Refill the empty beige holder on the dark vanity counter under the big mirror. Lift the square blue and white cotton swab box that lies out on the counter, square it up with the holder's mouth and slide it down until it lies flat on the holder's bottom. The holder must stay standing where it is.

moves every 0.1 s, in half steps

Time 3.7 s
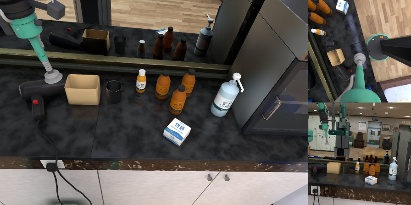C547 R442593358514599502482504402040e418463309

R503500499
R519504501500502500500
R543508505502506501500
R572516510504510502500
R592520514504510500500
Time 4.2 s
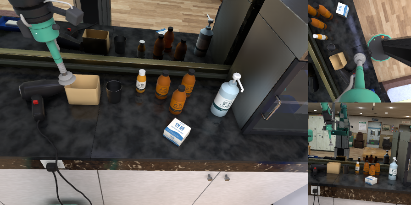C547 R452595359514599502477506403040e422465312

R604524515503510499500
R608524516504512500500
R606526516504512500500
R606526516505512498500
R605528513505512498500
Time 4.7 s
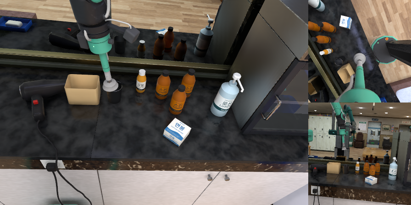C547 R480602364513599505467509406040e437472321

R604530515505514498500
R604532515504514500500
R602536514504514500500
R600540513505514498500
R598542515505512498500
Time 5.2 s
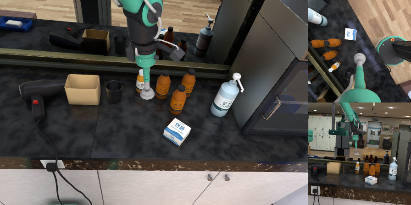C547 R508612368513599507455512411040e455486326

R596548514505512498500
R592554512505514498500
R586562512505514498500
R580568511505512498500
R572578510505512498500
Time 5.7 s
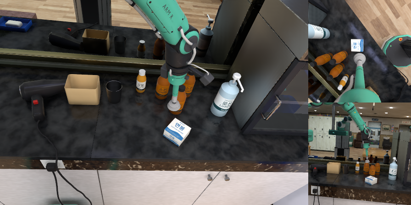C547 R531628372513599509445515418040e471507330

R562584508503510497500
R547592506503510497500
R533596505503508497500
R520586504503506497500
R507568503
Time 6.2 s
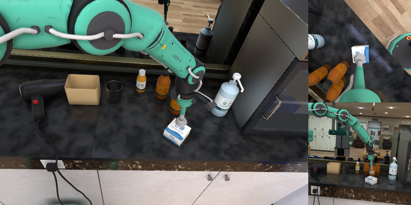C547 R541651373514599509439516422040e478536331

R501540503
hold
hold
hold
hold
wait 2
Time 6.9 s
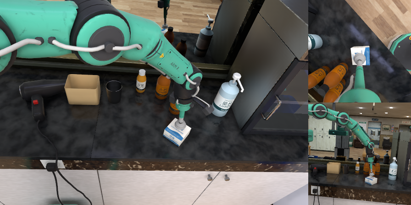C547 R541655373515598510440517422040e478541331

hold
R497512503
R498528506
R498536506
R501532503
R503528503
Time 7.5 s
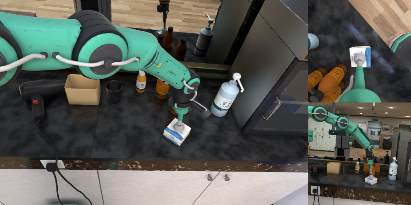C547 R541662375515598510440517422040e477549331

R503524503
R502514501
R498506499
hold
hold
R498500499500500500460
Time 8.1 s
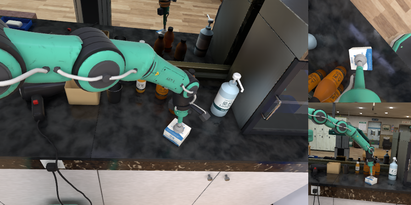C547 R542665375515598510440517422040e476556330

hold
hold
hold
hold
hold
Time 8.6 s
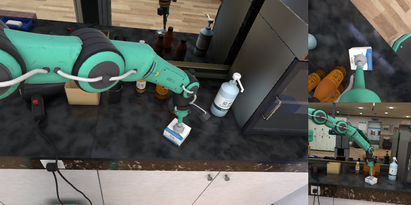C547 R542665375515598510440517422000e476556330

hold
hold
hold
hold
R507494505
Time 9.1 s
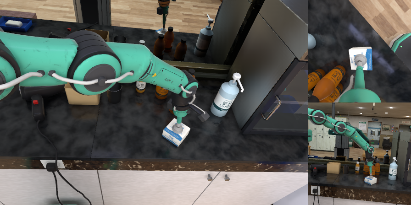C547 R541665374514598510440516422000e475557330

R507472505
R505442504
R500418504501500498500
R492402510
R472402515
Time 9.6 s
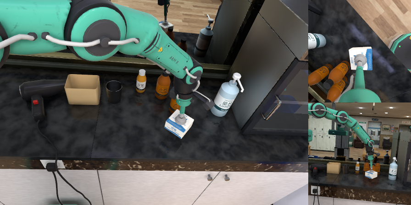C547 R541648375516598511440518422000e477536332

R454418522
R445444529
R453472524
R479490513
hold
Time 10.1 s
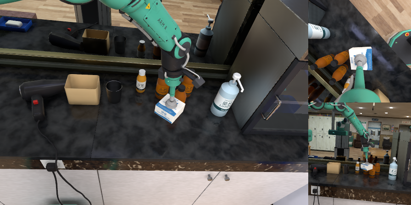C547 R529634380515598510440517422000e471519335

hold
hold
hold
hold
R504504506
R506504507
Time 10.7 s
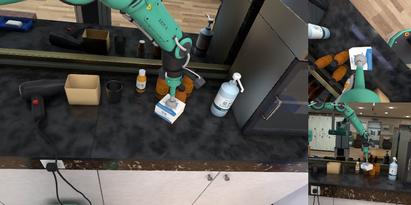C547 R530635380515598510440517422000e471519335

hold
hold
hold
R474492515503492499500
R445482529503484499500
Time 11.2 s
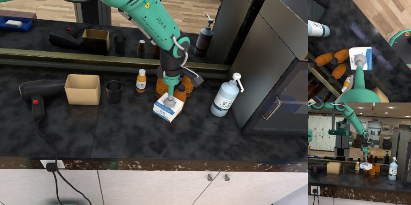C547 R526634382515598512442518420000e471518335

R419478540501480498500
R406482545498478499500
R400486549500478500500
R399490551500476500500
R398494549500474500500
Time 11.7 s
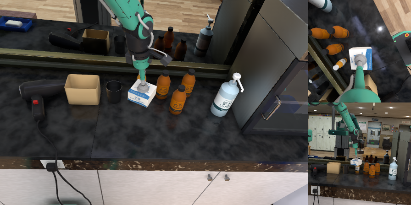C547 R500629393513598513460518410000e458507341

R396496548501474503500
R398496549501474503500
R399498551502474501500
R397502550500474500500
R396504548500474500500
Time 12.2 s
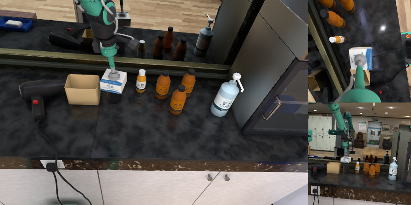C547 R472629405509598515482517403000e445502348

R398504549502476501500
R398508549502476501500
R400512549502478501500
R406518545502480501500
R426526537502484501500
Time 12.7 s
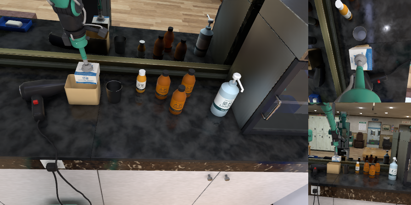C547 R446632417506598517502517401000e431504355

R450530527502488501500
R475526513
R493518506
hold
R503504503502500501500
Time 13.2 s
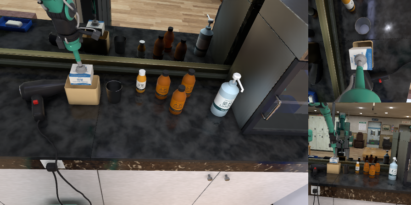C547 R441636419505598517506517402000e427509358

hold
hold
R501506498
R500512496499500502500
R500518496
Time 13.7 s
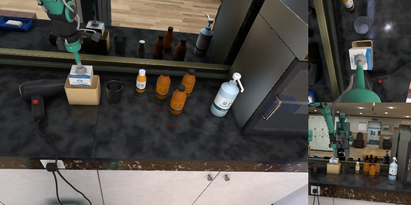C547 R440638418504599517506516402000e428510358

R500520500
R501522503
R501526503
R501534503
R503542503
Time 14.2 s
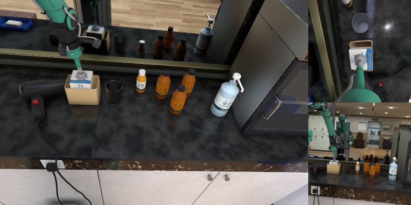C547 R440645418504599516506516401000e428515360

R503550503
R502554501
R502556501
R501554503
R501546503
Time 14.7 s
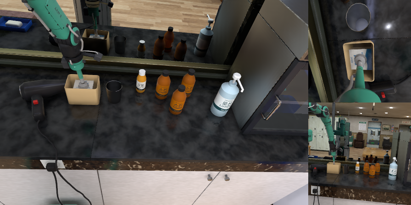C547 R440659418504599516506516401000e429526362

R501536503
R503528503
R503520503
R502510501
R502504501
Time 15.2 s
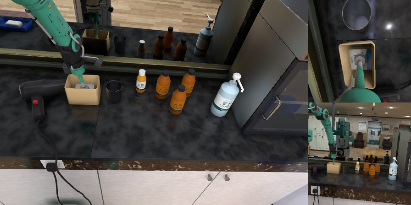C547 R440664418504598517506517402000e429532363

R502504501502500501500
hold
hold
R501502503500500500530
R502500501
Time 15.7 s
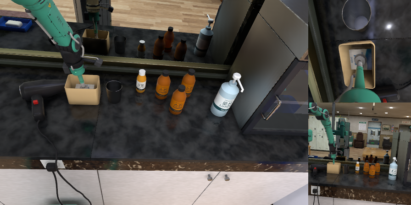C547 R440664418504599516506516401000e429532363

R501490498
R500478496
R500460496
R500446496
R502424496
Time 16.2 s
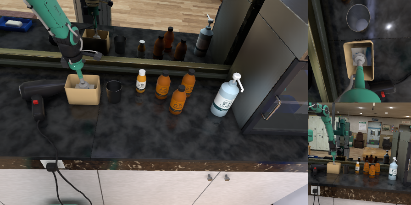C547 R440655418504598517506517402040e428524362

R500412494
R498406484
R492412466
R489422448
R486438436
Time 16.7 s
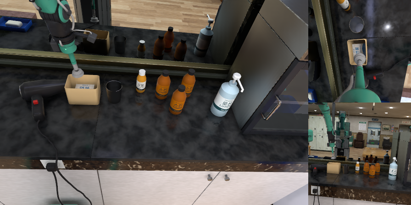C547 R438633410504598518506517402040e427502354

R486456436
R490472446
R494486467
hold
hold
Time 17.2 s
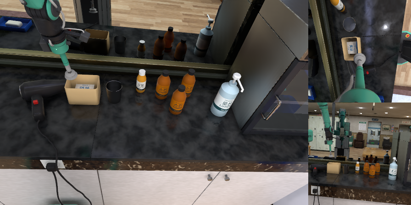C547 R436627401504598517506517402040e425493348

hold
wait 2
R502498496
R500496494
hold
hold
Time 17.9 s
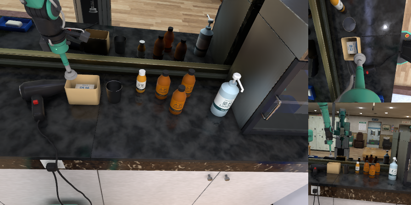C547 R436627400504598517506517402040e425492347

hold
hold
hold
hold
hold
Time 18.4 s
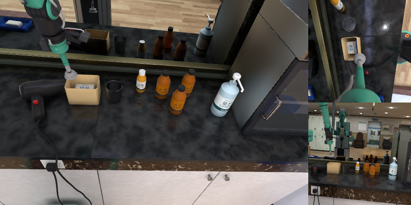C547 R436627400504598517506517402040e425492347

hold
hold
hold
hold
hold
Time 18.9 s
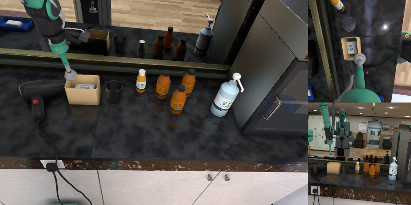C547 R436627400504598517506517402040e425492347

done
